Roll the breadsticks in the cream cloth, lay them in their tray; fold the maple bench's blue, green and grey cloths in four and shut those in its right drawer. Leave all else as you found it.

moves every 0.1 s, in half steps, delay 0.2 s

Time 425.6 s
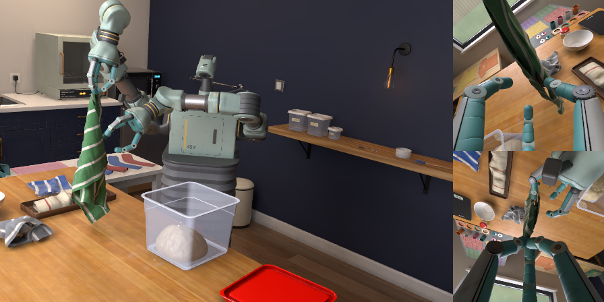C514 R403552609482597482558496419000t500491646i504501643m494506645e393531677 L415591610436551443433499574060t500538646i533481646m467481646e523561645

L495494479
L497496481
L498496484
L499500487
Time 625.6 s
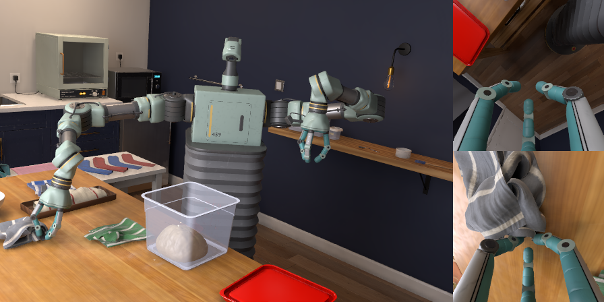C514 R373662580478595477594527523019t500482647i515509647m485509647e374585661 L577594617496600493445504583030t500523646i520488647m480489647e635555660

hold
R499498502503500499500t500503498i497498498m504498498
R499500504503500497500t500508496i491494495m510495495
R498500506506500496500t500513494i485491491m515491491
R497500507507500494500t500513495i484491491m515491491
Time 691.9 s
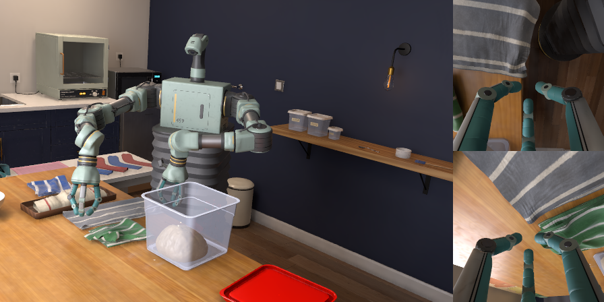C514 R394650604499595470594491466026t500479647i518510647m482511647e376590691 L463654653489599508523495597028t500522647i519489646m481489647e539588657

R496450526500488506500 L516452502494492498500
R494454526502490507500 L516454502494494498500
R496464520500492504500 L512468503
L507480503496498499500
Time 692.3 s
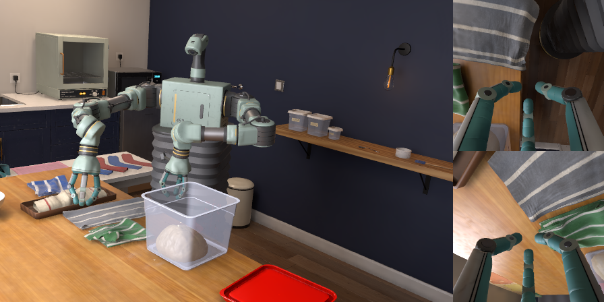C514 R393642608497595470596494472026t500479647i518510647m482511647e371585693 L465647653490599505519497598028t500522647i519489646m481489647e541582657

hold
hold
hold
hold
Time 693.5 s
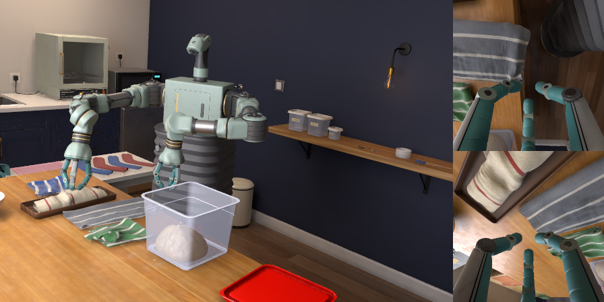C514 R374639637491596472591496459026t500479647i518510647m482511647e365584725 L454644668491600504533499594028t500522647i519489646m481489647e530580661

B454510424
B455510425
B458510429
R504498500 B462509436
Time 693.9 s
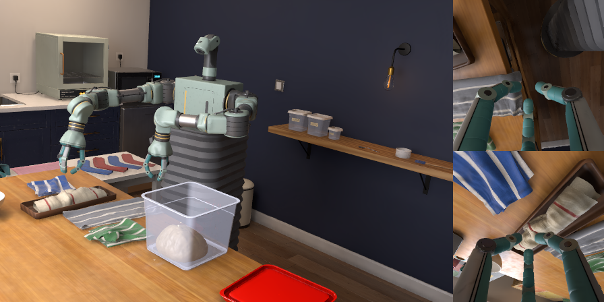C514 R357639681486595474580496440026t500479647i518510647m482511647e367584767 L441643693492600506553499585028t500522647i519489646m481489647e513580669

B467507445
B473505456
B481503469
B490502484
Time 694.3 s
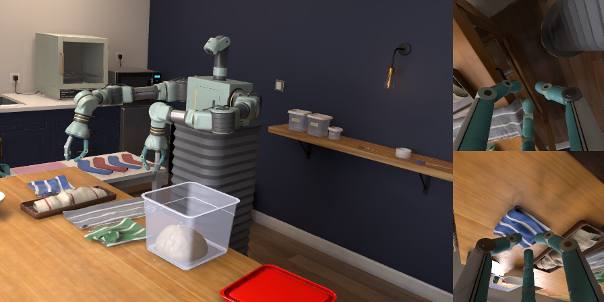C514 R351639715481595477569496428026t500479647i518510647m482511647e375584798 L436643713493600507567499575028t500522647i519489646m481489647e502580677

hold
L499500497502500501500
hold
hold
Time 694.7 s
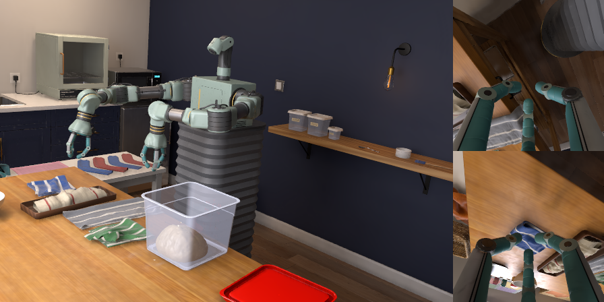C514 R350640720481596477567496426026t500479647i518510647m482511647e377584803 L435644716494600508569499573028t500522647i519489646m481489647e501581679

hold
hold
hold
hold
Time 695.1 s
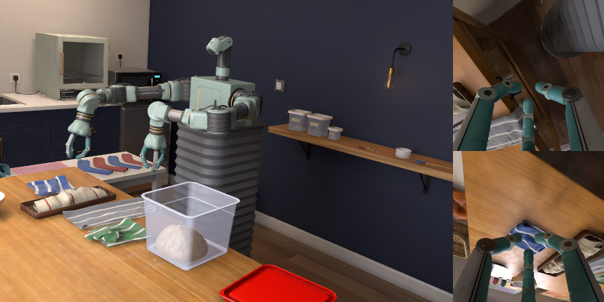C514 R350639720481595477567496426026t500479647i518510647m482511647e377584803 L435643716493599508569499573028t500522647i519489646m481489647e501581678

L501500498
hold
hold
hold
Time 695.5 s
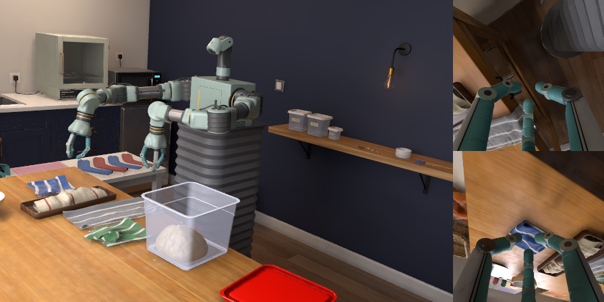C514 R350639720481596477567496426026t500479647i518510647m482511647e377584803 L435644716493599508569499573028t500522647i519489646m481489647e501581679

hold
B499500500
B493497500
B480493500
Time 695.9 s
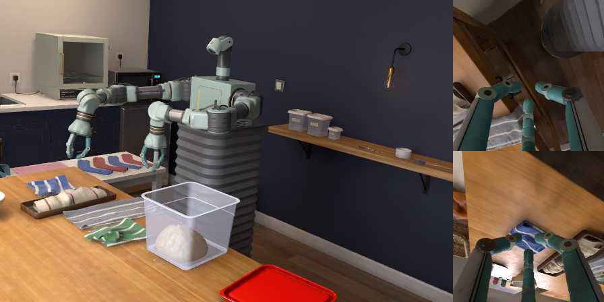C514 R350639720481595477567496426026t500479647i518510647m482511647e377584803 L435644716493599508569499573028t500522647i519489646m481489647e501581679

B466488501
B454484501
B447481501
B443479501
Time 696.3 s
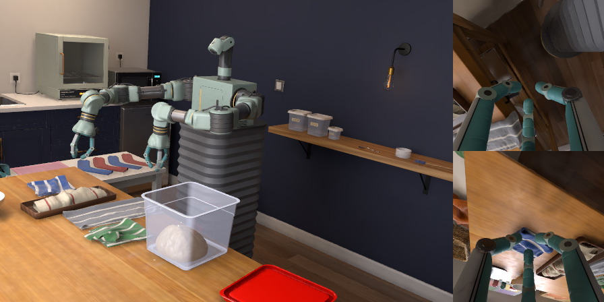C514 R356640731481596478567496426026t500479647i518510647m482511647e382583816 L441644727493599508568498573028t500522647i519489646m481489647e508580690

B444480501
B450482501
B459485501
B471489501
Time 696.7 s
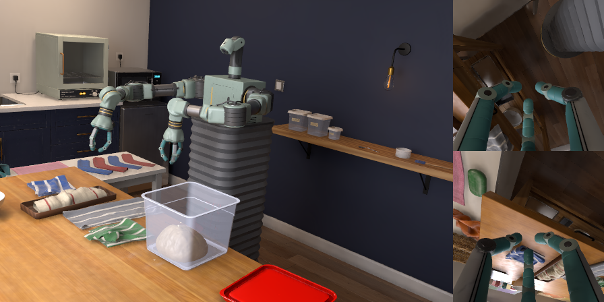C514 R368639756481595477567496426026t500479647i518510647m482511647e394584837 L453643752493599507568499573028t500522647i519489646m481489647e518581713

B485495501
hold
hold
hold
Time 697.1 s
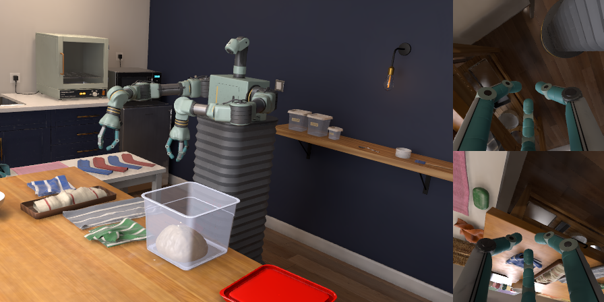C514 R371639762481595477568496426026t500479647i518510647m482511647e398584843 L456643759493599508568499573028t500522647i519489646m481489647e522581721

hold
hold
hold
hold
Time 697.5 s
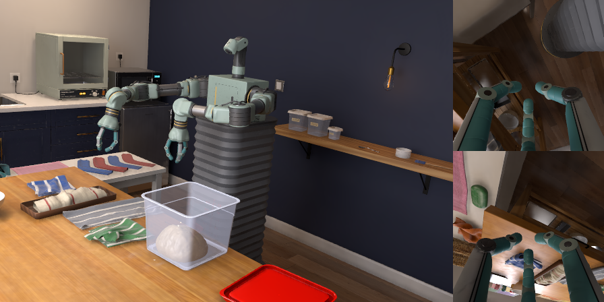C514 R371639761481596477568496426026t500479647i518510647m482511647e397584844 L456644757493599508568499573028t500522647i519489646m481489647e522581720

hold
hold
hold
hold
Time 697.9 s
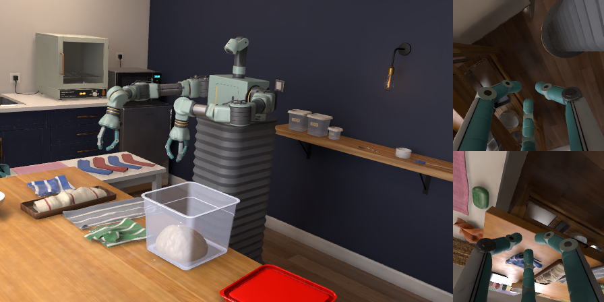C514 R371639761481595477568496426026t500479647i518510647m482511647e397584844 L456644758493599508568499573028t500522647i519489646m481489647e522581721

hold
hold
hold
L502502501
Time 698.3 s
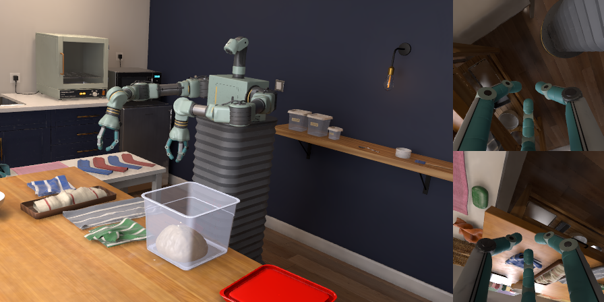C514 R371639761481595477568496426026t500479647i518510647m482511647e397584844 L456644758493599508568499573028t500522647i519489646m481489647e522581721

Re504506491 L502508501e497512501
R504496501e504508491 L502516501e496518500
Re504512491 L502522501e496528500
Re504514491 L501528503e496536500
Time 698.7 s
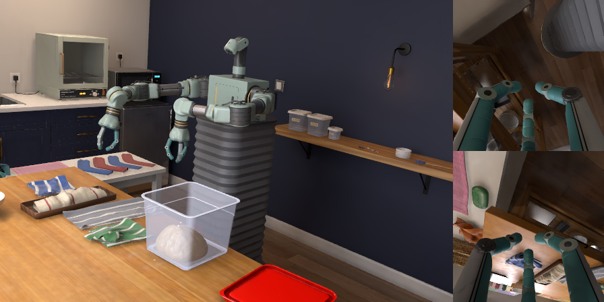C514 R371639761481595477568496426026t500479647i518510647m482511647e397584844 L456645758493599508568499573028t500522647i519489646m481489647e522582721

Re504516491 L501534503e496540500
Re503518488 L503542503e497548501
Re504520489 L504546501e497550501
Re504520489 L502548501e497552501
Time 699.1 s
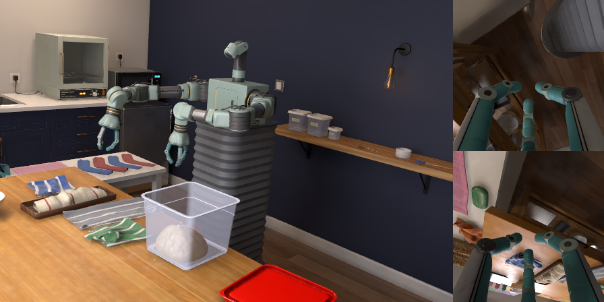C514 R371639761481595477568496426026t500479647i518510647m482511647e397586844 L456651758493599508568499573028t500522647i519489646m481489647e522588721

Re504520489 L502552501e497554501
Re505524487 L502556501e497558501
Re507522488 L504556501e497560501
Re508524486 L502552501e497558501
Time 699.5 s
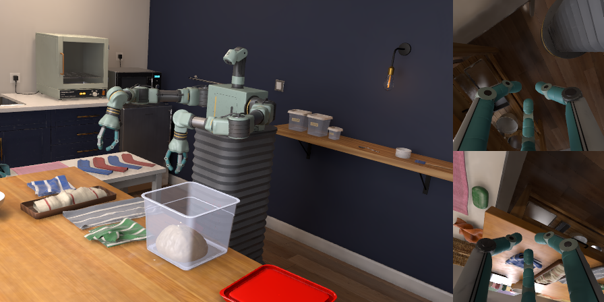C514 R371639761481595477567496426026t500479647i518510647m482511647e397590844 L456660758493599508568499573028t500522647i519489646m481489647e522596721

Re508524486 L502552501e497558501
Re510524487 L502548501e497554501
R502496501e510520487 L502544501e497550501
Re510518487 L502538501e497544501
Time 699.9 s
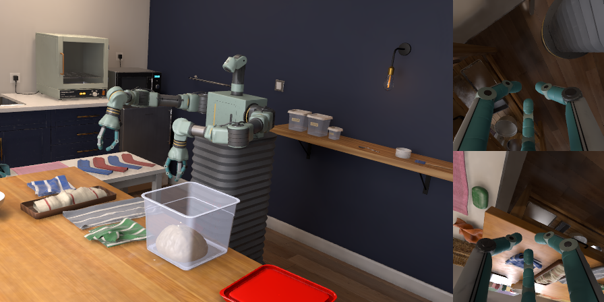C514 R371639761481595477568496426026t500479647i518510647m482511647e398593843 L456669758493599508568499573028t500522647i519489646m481489647e522605721

Re509516488 L502532501e497538501
L501526503e500532500
R503498503 L501518503
L503512503
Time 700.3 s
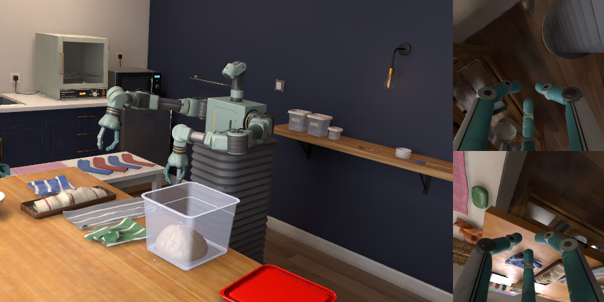C514 R371639761481595477568496426026t500479647i518510647m482511647e399595843 L456675758493599508568499573028t500522647i519489646m481489647e522612721

Re504506491 Le497510501
hold
L502500501
hold
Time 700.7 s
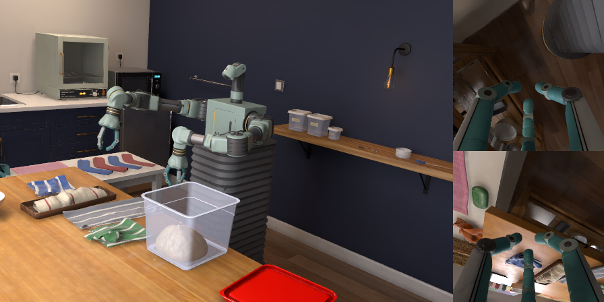C514 R371639761481596477567496426026t500479647i518510647m482511647e399596843 L456676758493599508568499573028t500522647i519489646m481489647e522613721

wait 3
L501500503
L498500506504500501500
L494504510507502505500
L489506517510502506500e500510500
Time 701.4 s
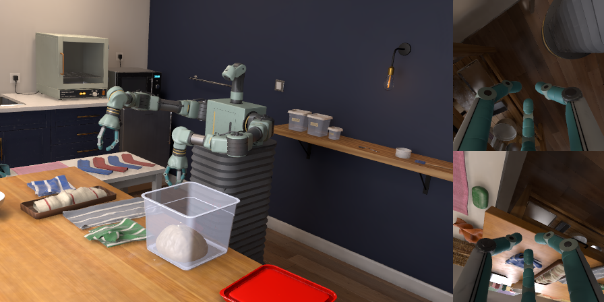C514 R371639761481595477568496426026t500479647i518510647m482511647e399596843 L456676758493599508568499573028t500522647i519489646m481489647e522614721

L484508524513504510500e499516502
L477508532516504513500e499518502
L470508538522504515500e499520502
L465508544527502519500e501528503
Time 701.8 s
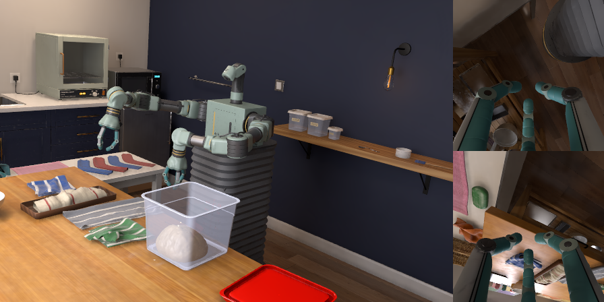C514 R371639761481596477567496426026t500479647i518510647m482511647e399596843 L454678761490599514569497572028t500522647i519489646m481489647e522616721

L459508548532502521500e501532503
L453504552535500525500e503538503
L449500553538498528500e505542504
L446494556541494531500e507546505
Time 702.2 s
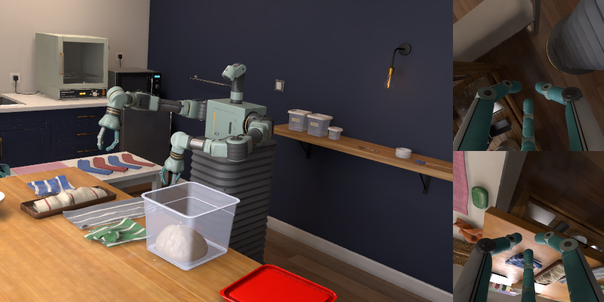C514 R371639761481595477568496426026t500479647i518510647m482511647e399596843 L447679768480594528571494570028t500522647i519489646m481489647e523620721

L441488552542490534500e509548506
L436482548545486537500e508550507
L430474541547482538500e510552508
L428468530548476541500e509554510
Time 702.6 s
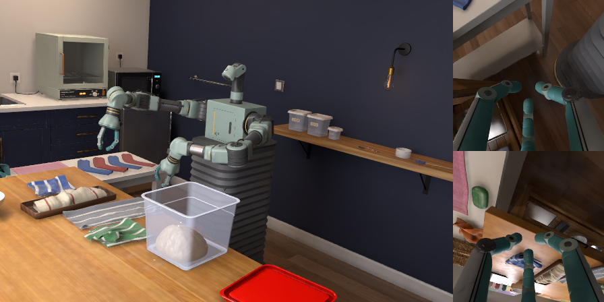C514 R371639761481595477568496426026t500479647i518510647m482511647e399596843 L437678777464581547570490571028t500522647i519489646m481489647e524627722

L426462518548470541500e509550510
L426460501548466541500e513554511
L425456483548460541500e512556513
L429458463547454540500e516560515
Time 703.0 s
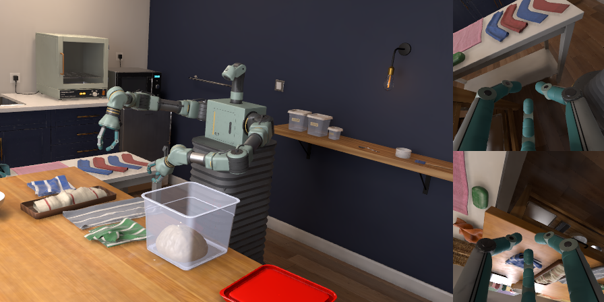C514 R371639761481595477568496426026t500479647i518510647m482511647e399596843 L425673782441556559563486576028t500522647i519489646m481489647e525634723

L433462446545448539500e515560517
L443470428542444536500e517558517
L452478410539440533500
L462488395536436529500e517558522
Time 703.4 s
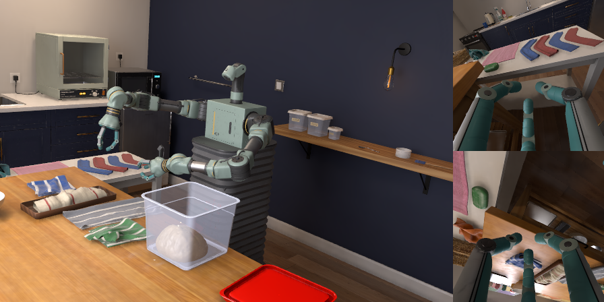C514 R371639761481595477567496426026t500479647i518510647m482511647e399596843 L412666775418526552547477585028t500522647i519489646m481489647e528642725

L473498384533434526500e519558523
L487510376530432523500
L501522371525432518500
L515532370523432513500e517550522
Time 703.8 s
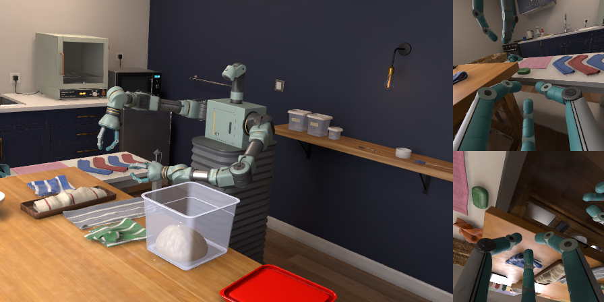C514 R371639761481595477568496426026t500479647i518510647m482511647e399596843 L406664757403504523520465591028t500522647i519489646m481489647e531650728

L527542373520432510500e515544521
L538548377517434507500e513540520
L547554387514436503500e513536520
L554556397511440500500e513534520
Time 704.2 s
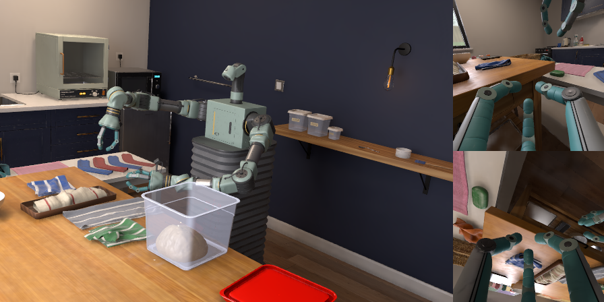C514 R371639761481595477567496426026t500479647i518510647m482511647e399596843 L408669735401496486490454588028t500522647i519489646m481489647e534658731

L558556407508444497500e512530520
L560554418506450496500e510528517
L560550429505454493500e509524516
L558546441503460493500e507522514
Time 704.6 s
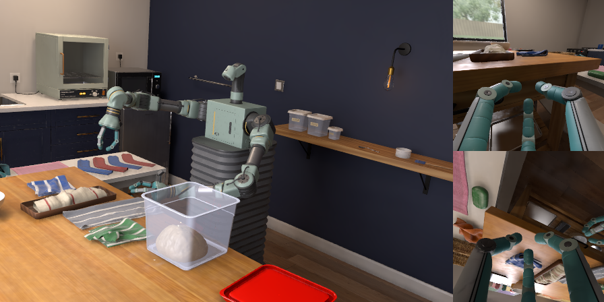C514 R371639761481595477568496426026t500479647i518510647m482511647e399596843 L417679718411497455463449577028t500522647i519489646m481489647e537663734

L553540452503466493500e506518513
L547534463500472494500e504514512
L540526471500476496500e500512511
L530520479500482496500
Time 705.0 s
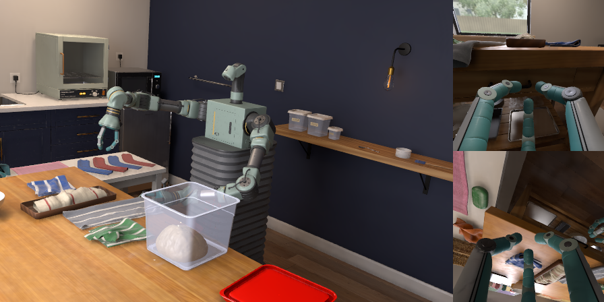C514 R371639761481595477568496426026t500479647i518510647m482511647e399596843 L426686708422502437445449566028t500522647i519489646m481489647e539666736

L520512487
L511506494501494498500
hold
hold
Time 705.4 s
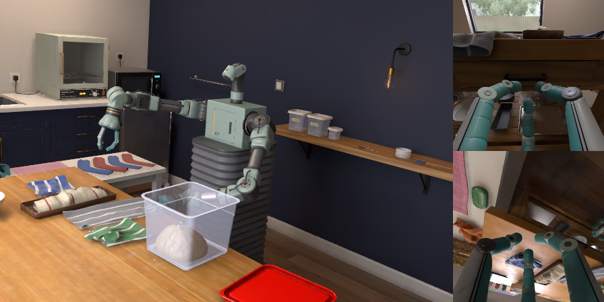C514 R371639761481595477568496426026t500479647i518510647m482511647e399596843 L431690704429503430438450561028t500522647i519489646m481489647e540667737

hold
hold
hold
L499496502
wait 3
L495496496t500503500i502499500m498499500
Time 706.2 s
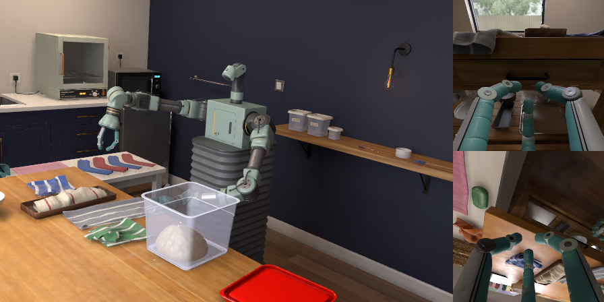C514 R371639761481595477568496426026t500479647i518510647m482511647e399596843 L431690704429504429437450560028t500522647i519489646m481489647e540667737

L489498489t500504500i503498500m496498500
L483500483t500505500i504497500m496498500
L477504476m497498500
L474504473t500504500i504497500m496498500
L471504469t500504500i504498500
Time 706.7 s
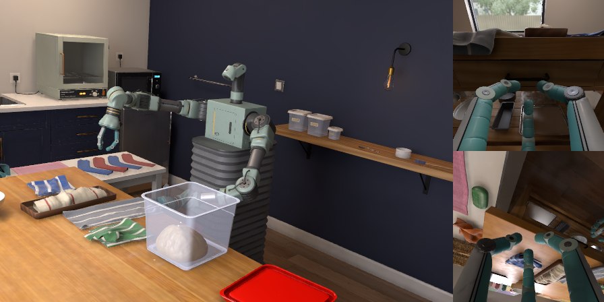C514 R371639761481595477568496426026t500479647i518510647m482511647e399596843 L429691702429504429437450560037t500527647i523487646m477487647e537666737

L471502469t500505500i505498500m495497500
L471502471
L472500472i502499500
L474500474
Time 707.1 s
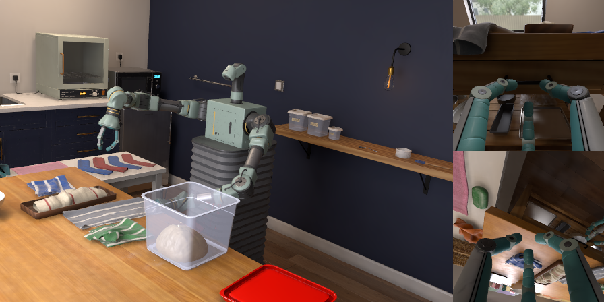C514 R371639761481595477568496426026t500479647i518510647m482511647e399596843 L424692697429503429438450560047t500532647i527484647m473484647e532665737

L474498474
L474498474
L475498475
L479498477
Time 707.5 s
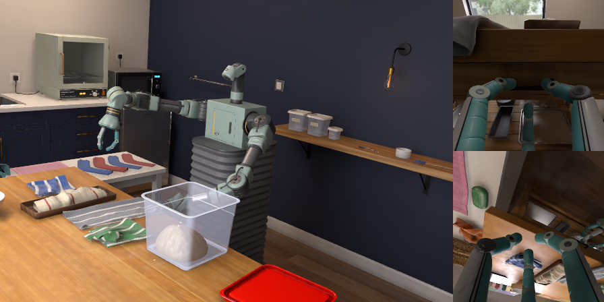C514 R371639761481595477568496426026t500479647i518510647m482511647e399596843 L420692692429503429437450560050t500533647i528484647m471483647e526663738

L482496480
L486496486
L492498493
hold
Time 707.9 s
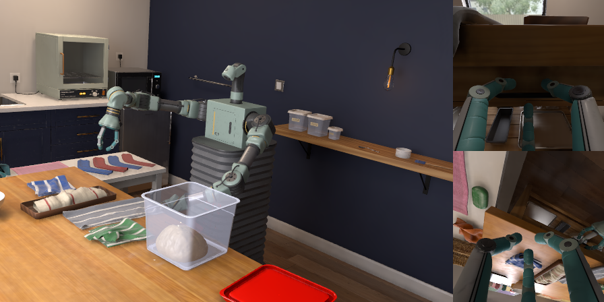C514 R371639761481595477568496426026t500479647i518510647m482511647e399596843 L416692688429503429437450560050t500533647i528484647m471483647e522662739

L500496500
hold
hold
Lt500497499i497502499m503502499
